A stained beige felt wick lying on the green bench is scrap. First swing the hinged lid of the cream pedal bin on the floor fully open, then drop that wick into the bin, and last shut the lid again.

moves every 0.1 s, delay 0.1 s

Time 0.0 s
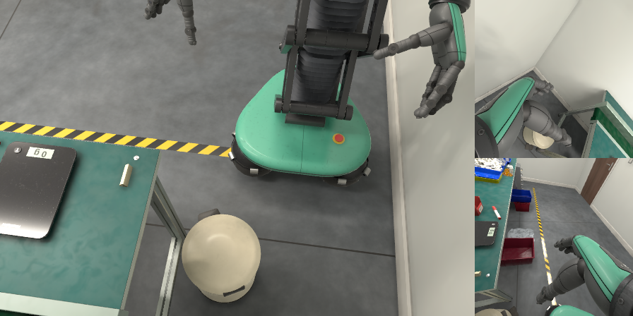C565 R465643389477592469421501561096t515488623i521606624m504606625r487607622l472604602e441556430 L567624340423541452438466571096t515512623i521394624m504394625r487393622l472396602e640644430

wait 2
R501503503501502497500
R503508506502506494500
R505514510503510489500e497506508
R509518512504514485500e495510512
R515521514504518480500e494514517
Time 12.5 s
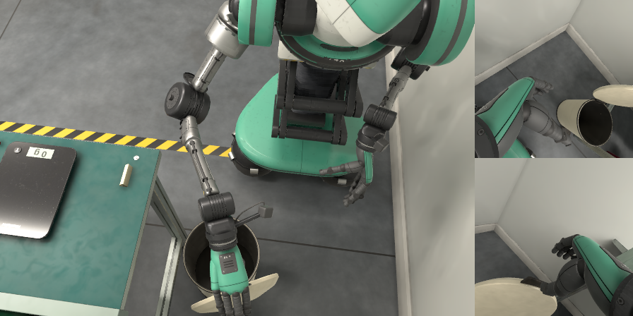C565 R501724268507594467521466408066t515507624i521588626m504588625r488589622l472590608e466706385 L567740340424558470436445554096t515512623i521394624m504394625r487393622l472396602e630723438

hold
Rt500499500i500501500m500499500
Rt500495500i499506500m500487496r500493499l501499501
Rt500489500i496512500m501466480r500472490l502484502
Rt500485499i495515498m501460462r502454467l506458491
Rt500486499i495512498m502471459r503460452l507449466
Rm501488473r502480460l504468450
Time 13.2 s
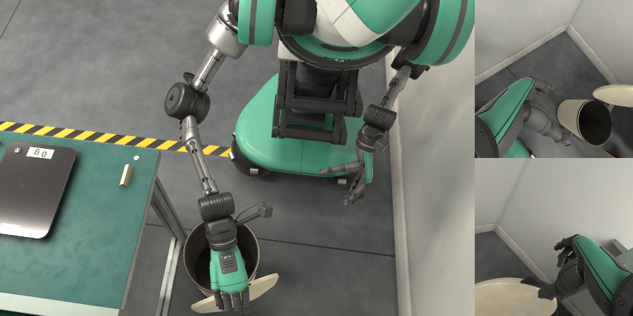C565 R501724268507594467521466408068t515491624i516603624m505546590r489543591l478549599e466706385 L567740340424558470436445554096t515512623i521394624m504394625r487393622l472396602e630723438

Rm501497488r501496479l502490464
Rm500499494l499503484
Rm500500495r500500498l501500497
Rr500500498l500500498
Rr500501496l500500497
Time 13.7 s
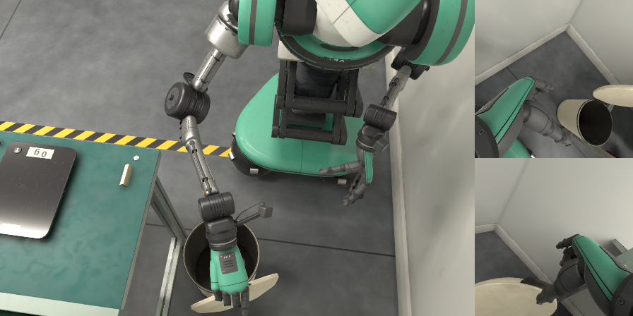C565 R501724268507594467521466408072t515488623i515606624m506544575r490540570l479538562e466706385 L567740340424558470436445554096t515512623i521394624m504394625r487393622l472396602e630723438

R500498501t500508502i500493502
R499491502500498501500t500513502i500487502
R497480503500495502500t500516501i500484501r500500499
R494465506500491504500t500512500i500488500
R491454509500488505500t500510500i500489500
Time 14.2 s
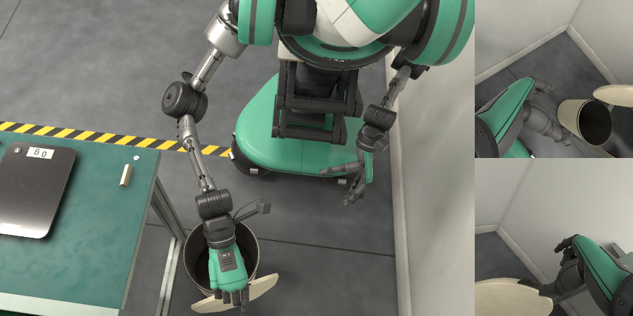C565 R500717270507594467528466410048t515504625i515589625m506544575r490540566l478539560e463703384 L567740340424558470436445554096t515512623i521394624m504394625r487393622l472396602e630723438

R488447513500485506500t500511500i500488500
R485447516501483507500t500513500i500488500
R482449520500482508500t500511500i500489500
R479453523500482508500t500508500i500495500
R476459526500482508500t500502500i500497500
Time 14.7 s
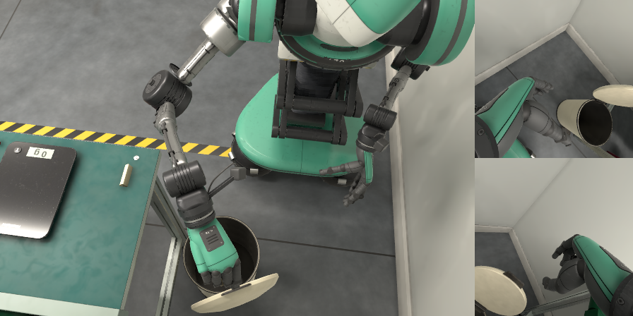C565 R493693277504595468553470421026t515518625i515574625m506543574r490540566l478539560e456693382 L567740340424558470436445554096t515512623i521394624m504394625r487393622l472396602e630723438

R473464528501481508500t500502500
R470470531501481508500t500503499i500493499m500500499
R467475534501481508500t500501500i500499500m500501500
R464482537501482508500m500500501
R462487539501482508500m500500501
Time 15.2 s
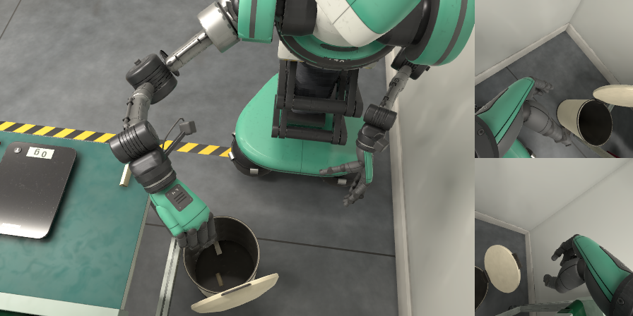C565 R479677292501595468579480442021t515522624i515571625m506544574r490540566l478539560e447683386 L567740340424558470436445554096t515512623i521394624m504394625r487393622l472396602e630723438

R460493540501482508500
R458497541501482508500
R457500541501483507500
R457502542501483507500
R457504541501485507500
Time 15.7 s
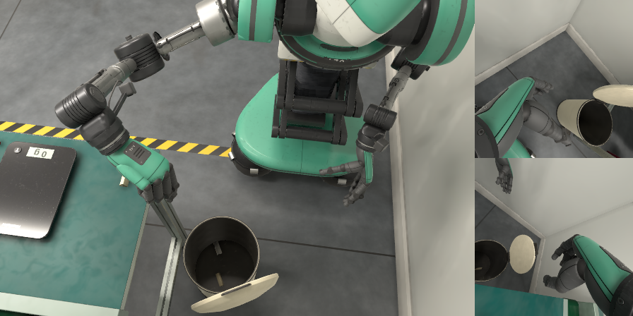C565 R458674312498594467595491470022t515521625i515572625m506543575r490540566l478539560e440677398 L567740340424558470436445554096t515512623i521394624m504394625r487393622l472396602e630723438

R457506540501486507500
R458512538501490505500
R461518535501494503500e492484537
R469524525502497501500e496492531
R478527515e500503517
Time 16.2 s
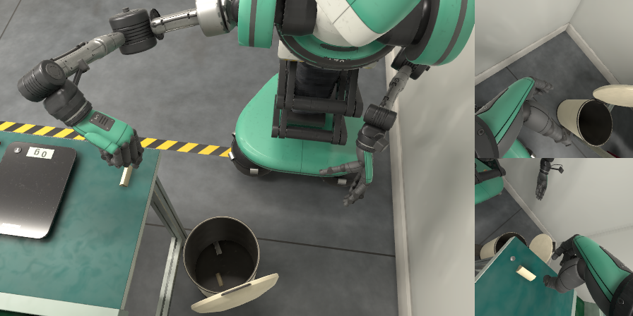C565 R436681332496594466599500488022t515521625i515572625m506543575r490540566l478539560e435671417 L567740340424558470436445554096t515512623i521394624m504394625r487393622l472396602e630723438

R488527505501500500500e502512506
R495521500
R499512499
hold
hold
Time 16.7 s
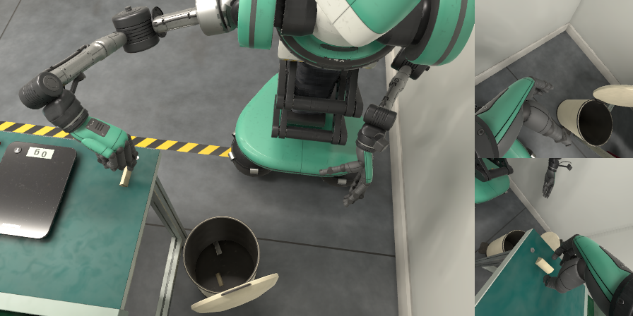C565 R433690332496594467599500488022t515521625i515572625m506543575r490540566l478539560e436675419 L567740340424558470436445554096t515512623i521394624m504394625r487393622l472396602e630723438

hold
R500500500
R501502500
R502504499
R502505499
R502505499
R502504500
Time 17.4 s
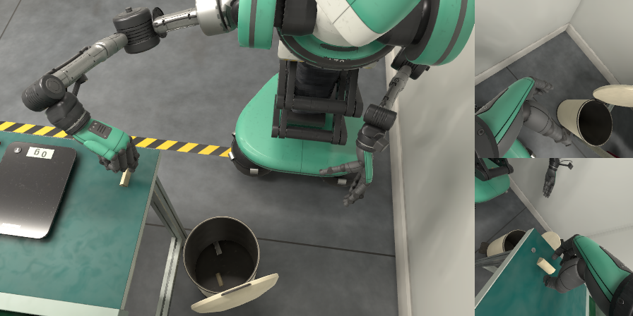C565 R434692332496594467599500488022t515521625i515572625m506543575r490540566l478539560e436676419 L567740340424558470436445554096t515512623i521394624m504394625r487393622l472396602e630723438

R502504500
R502505499
R502505499t500505500i500495500
R502504499t500506499i500495499m500500499r500500499
R502504499t500502500i500498500r499500500
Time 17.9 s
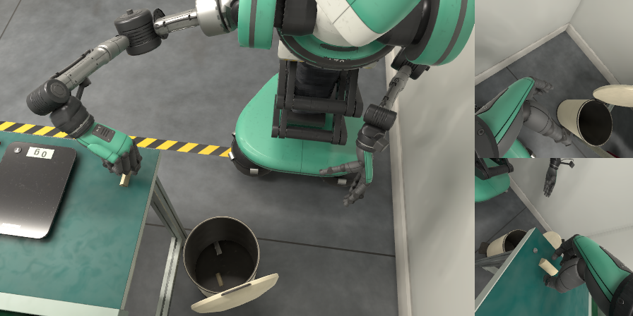C565 R435694332496594467599500488017t515524624i515569625m506543574r490540566l478539560e436678419 L567740340424558470436445554096t515512623i521394624m504394625r487393622l472396602e630723438

R501504499t500502500i500498500r499500500
R501505499t500505499i500495499m500500499r500500499l500500499
R501505498t500501500i500499500m500500501r501500500l501500500
R502505498m500500501
R501504499r500500501
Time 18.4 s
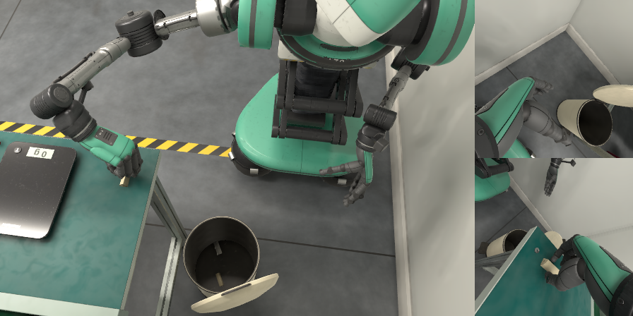C565 R435696331496594467599500488013t515527624i516567625m506543574r490540566l479539559e437679419 L567740340424558470436445554096t515512623i521394624m504394625r487393622l472396602e630723438

R500500500
hold
hold
Ri499501500
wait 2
Rt500501500i499500500
R500500501t500505500i500496500
hold
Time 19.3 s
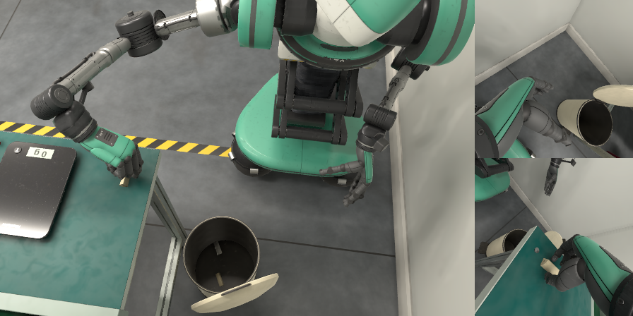C565 R435696331496594467599500488014t515526624i515568625m506543574r490540566l479539560e437679419 L567740340424558470436445554096t515512623i521394624m504394625r487393622l472396602e630723438

Ri501495500
Rt501504500i501495500
Rt500504500i500495500
Rt500504500i500495500
Rt500504500i500494500
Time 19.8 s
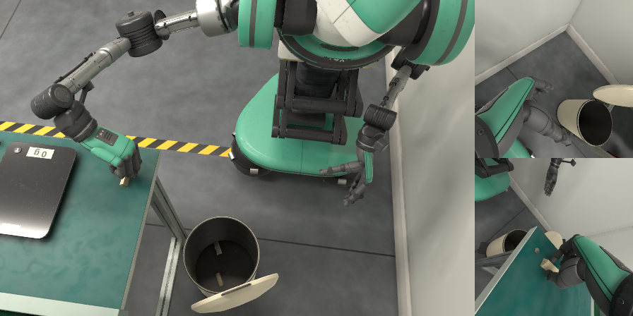C565 R436696331496594467599500488004t515533624i515562626m506543574r490540566l479539560e437679419 L567740340424558470436445554096t515512623i521394624m504394625r487393622l472396602e630723438

Rt500504500i501494500
Rt500501500i500497499
Rt500505498i501493497m500500499r500500499l500500499
Rt501509497i502489496m500500497r500500497l500500497
Rt501512496i502488496
